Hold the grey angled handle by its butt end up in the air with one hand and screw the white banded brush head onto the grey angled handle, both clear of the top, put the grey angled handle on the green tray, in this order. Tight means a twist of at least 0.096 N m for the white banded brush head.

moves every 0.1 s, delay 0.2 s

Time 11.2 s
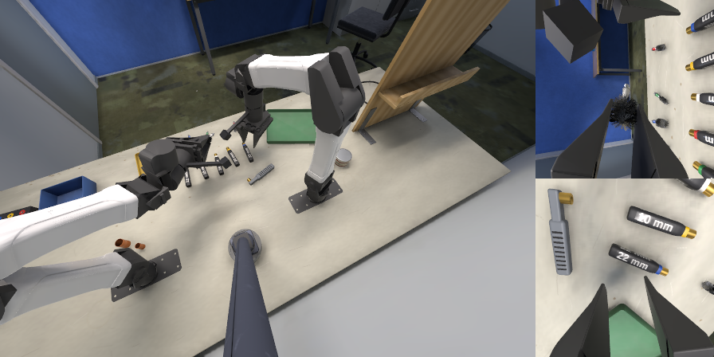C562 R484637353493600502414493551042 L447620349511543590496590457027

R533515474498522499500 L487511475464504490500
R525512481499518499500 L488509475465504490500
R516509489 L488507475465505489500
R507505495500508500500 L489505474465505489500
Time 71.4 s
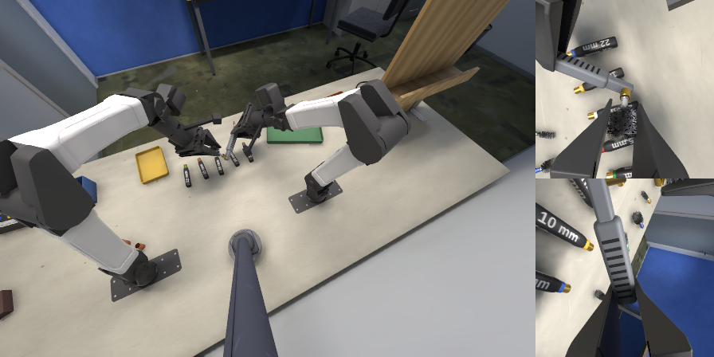C562 R466629365419548535445417487021 L455626344546589500511495401028

hold
L499502497497499501500
L499502497505508501500
L499502496514520501500
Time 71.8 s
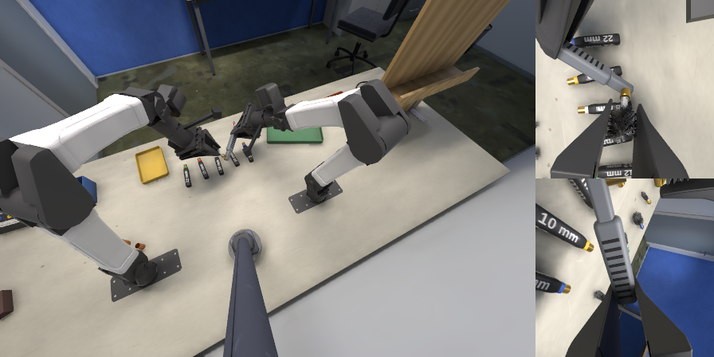C562 R466629365419548535445417487021 L454627344546589499519489402028

L499502496526536502500
L499502496538550502500
L498502497546560503500
L498502498551565503500
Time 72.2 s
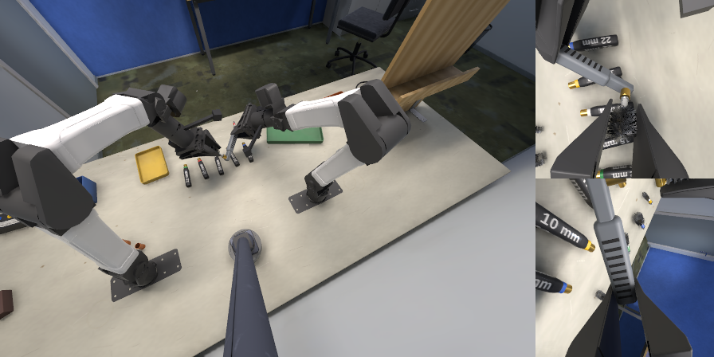C562 R466629365420548535445418487021 L455627343546589501504499400028

L497502499554568503500
L496502500556570503500
L496502502557570503500
L497502503558571502500
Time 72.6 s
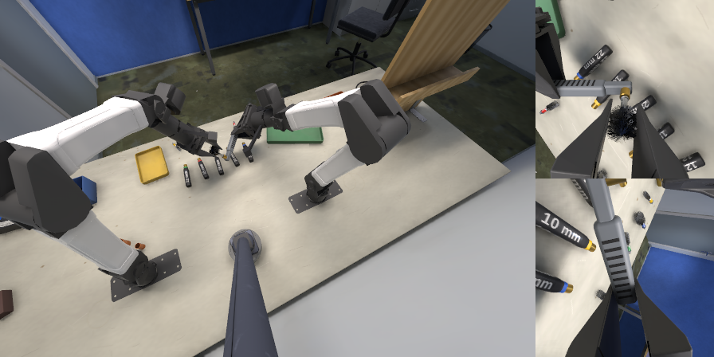C562 R466629365420548535445418488021 L455627342550586512453538421028

L497502505558571502500
L497502506558571502500
L498501506559571501500
L498500507559571500500
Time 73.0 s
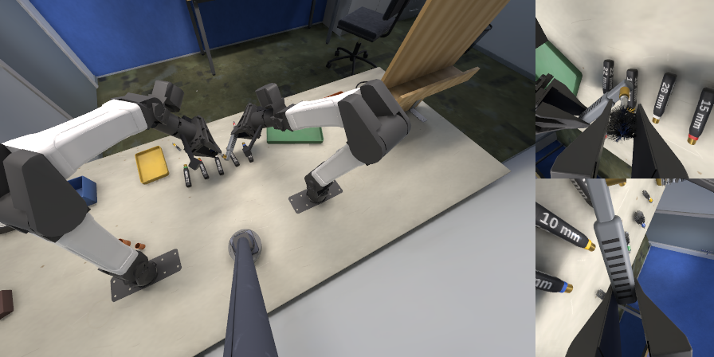C562 R466629365420548535445417488021 L454628341559579518422561486028

L499500508559571500500
L500499509560572499500
L501498509559572499500
L502497509559572499500
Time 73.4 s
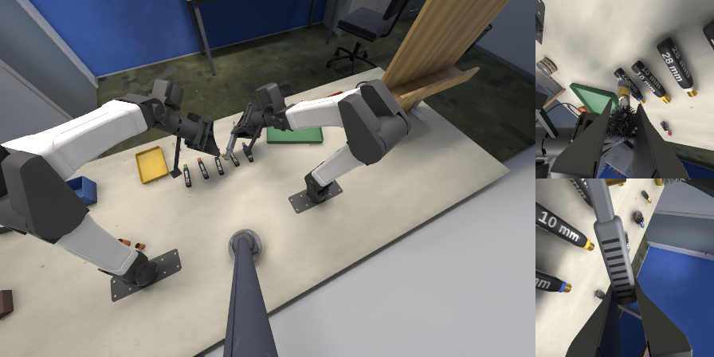C562 R466629365419548535445417487021 L453629341569572514437549560028

L503497508558572498500
L505496507557571497500
L505495506552566497500
L506495504545558497500
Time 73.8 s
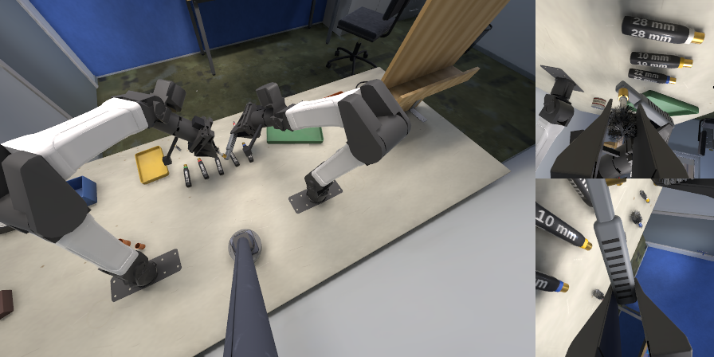C562 R466628365419547535446417486021 L452629342573569502489508599028

L506495503533543497500
hold
hold
hold
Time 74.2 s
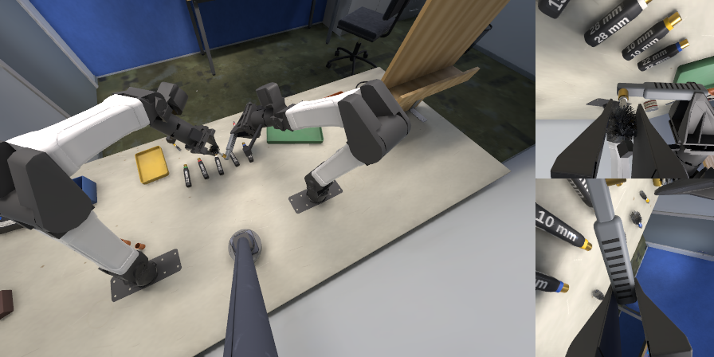C562 R466629365419547535446417486021 L452629343571570492537471588028

L505496500504505497519
hold
hold
hold
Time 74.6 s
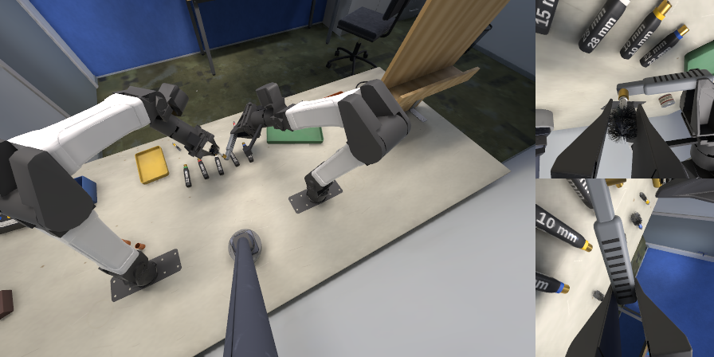C562 R466629365419547535446417487021 L452629343571570491545465582045

L503498501500499498512
L503498500493491498500
L502498500484479498500
L502498500472463498500
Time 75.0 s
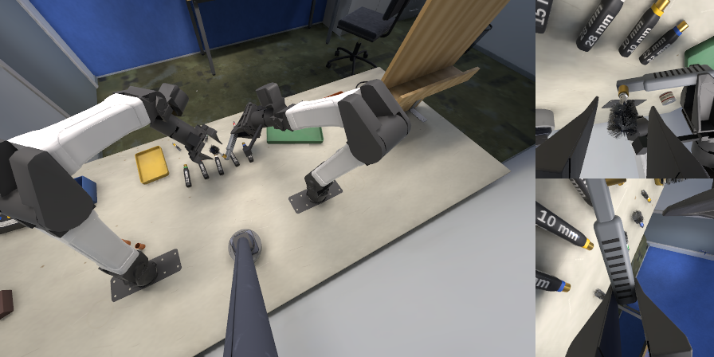C562 R466629365419548535445417487021 L453628343572569491545465582058

L502498500462450498500
L502498500455440498500
L503498500451434498500
L503497501449431498500
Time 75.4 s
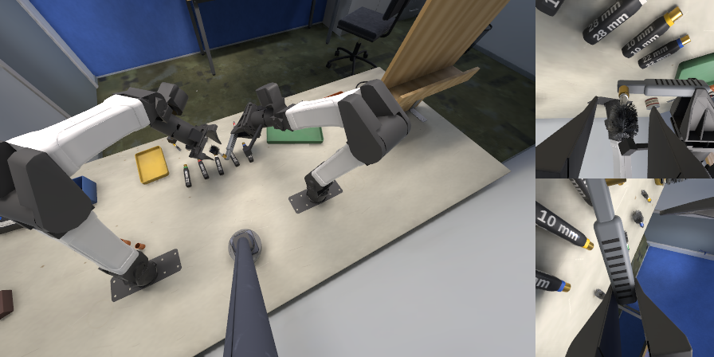C562 R466629365419548535445417487021 L453629342574568496519485597058

L502497503448430498500
L502496504447429499500
L502496504447429499500
L502497503447429499500
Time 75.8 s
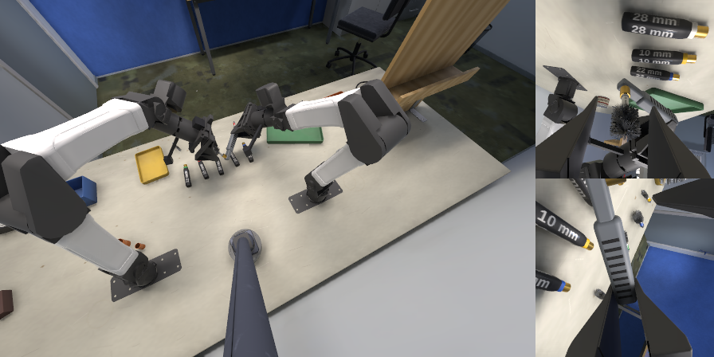C562 R466629365419548535445417487021 L453629342573568509462529588058

L502498503447428499500
L502499503447428499500
L502500503446428500500
L502500502446428500500
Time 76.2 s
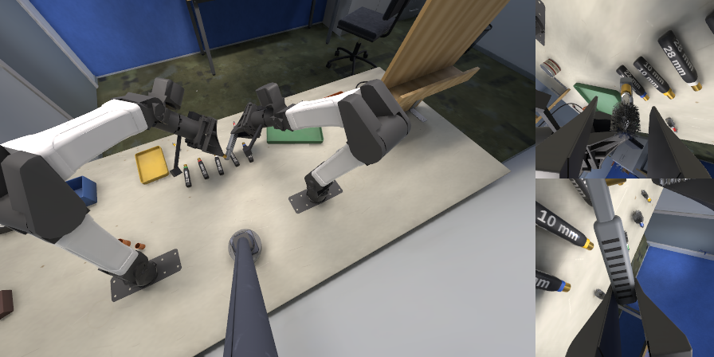C562 R466629365419548535445417487021 L453628342565574518424559529058

L501501501445429500500
L500500500444428500500
L499500500444428500500
L499501500444428500500
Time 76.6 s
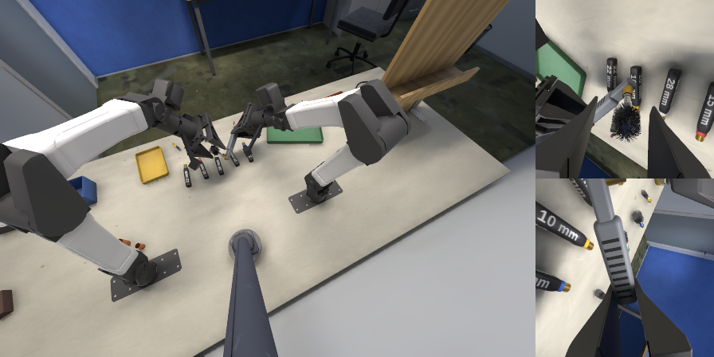C562 R466629365419548535445417487021 L454627343554582518431555454058

L498501500445430500488
L498502500449435500500
L497502500456444500478
L497503499467459500500
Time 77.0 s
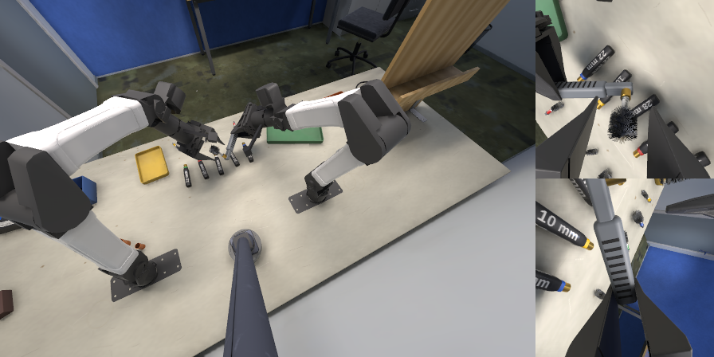C562 R466629365419548535445417487021 L455627343547588508478520405046

hold
L497502498486484501495
hold
hold
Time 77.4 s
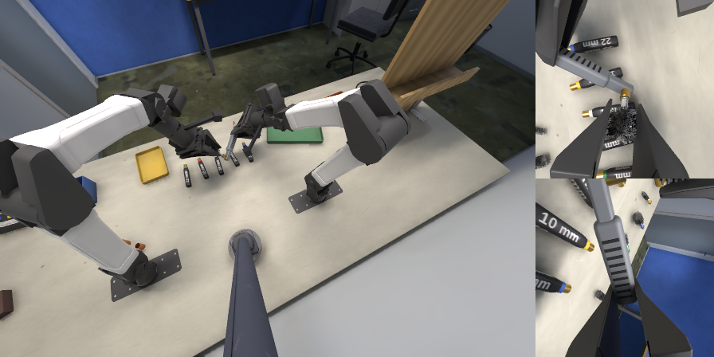C562 R466629365420548535445417487021 L455627344546589500515492402028

L498502497497499501500
L498502497505509501500
L498502496514520501500
L498502496527536502500
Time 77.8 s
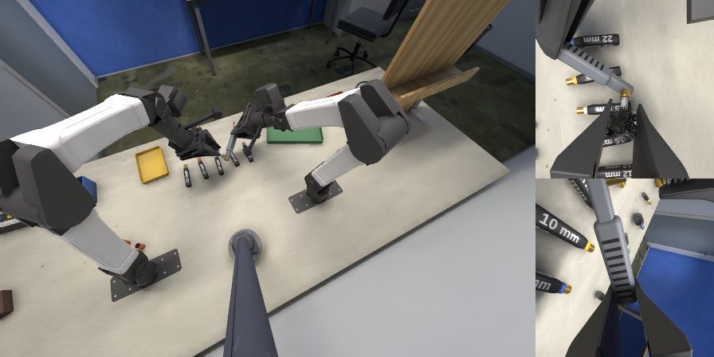C562 R466629365419548535445417487021 L455627344546589498519488403028

L498502496538550502500
L498502497546560503500
L497503498551565504500
L496503499554568504500
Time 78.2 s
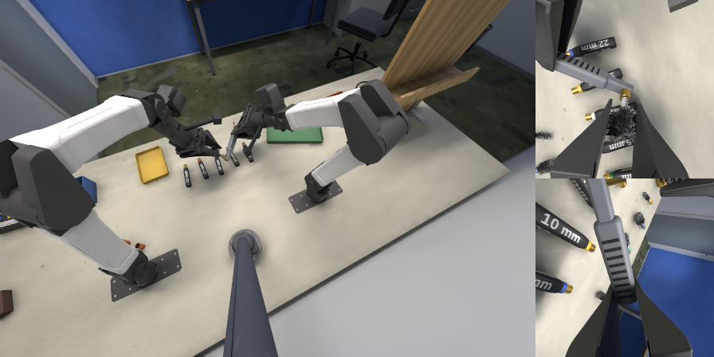C562 R466629365420548535445418487021 L455627343547588504493508401028

L496502500556569503500
L495502502557570503500
L495502504558571503500
L496503505558571502500
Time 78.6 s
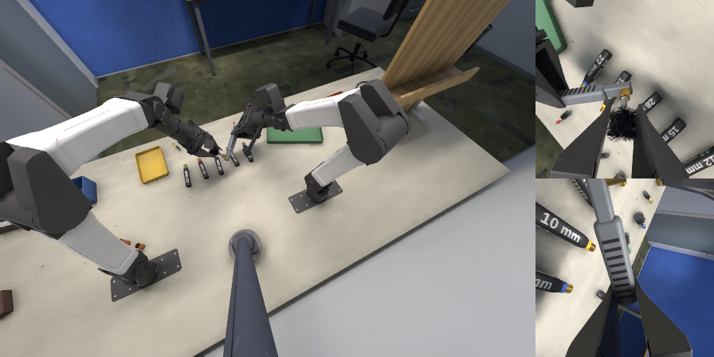C562 R466629365420548535445417488021 L455627341552584514442547434028

L496503506559571502500
L497502506559571501500
L498501507560571501500
L499500508560571501500
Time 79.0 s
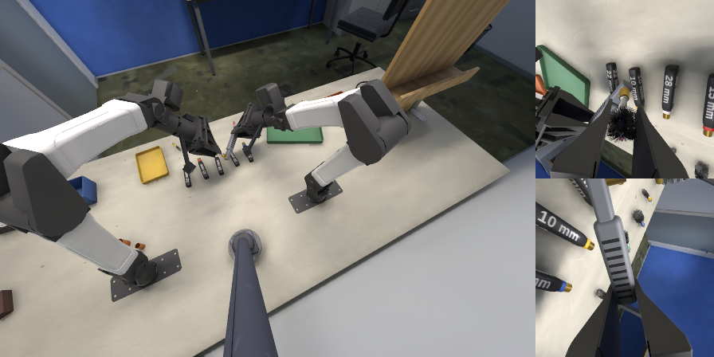C562 R466629365420548536445417488021 L454628341562577517422562505028

L500499509560571500500
L501498509559571499500
L501497509559572499500
L503496509559572498500
